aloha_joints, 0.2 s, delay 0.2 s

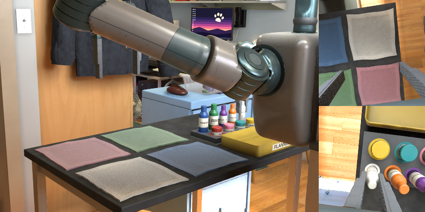R joints 101 59 -106 112 -87 81 -127, 550 -352 841, 0 0 -100, 3 100 0, 26. L joints 136 59 -112 116 118 -97 54, 473 339 1074, 0 0 -100, 0 100 0, 128. Torso joints 595. Base. Camera -639 1108 1274, 75 -63 -22, -64 -77 1
[2.368, 1.032, -1.948, 2.022, 2.060, -1.692, 0.944, 1.00, 1.768, 1.038, -1.858, 1.951, -1.525, 1.421, -2.219, 0.20, 0.595, 0.000, 0.000, 0.000]

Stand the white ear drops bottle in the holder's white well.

[2.368, 1.032, -1.948, 2.022, 2.060, -1.692, 0.944, 1.00, 1.758, 1.034, -1.860, 1.947, -1.532, 1.413, -2.219, 0.17, 0.595, 0.000, 0.000, 0.000]
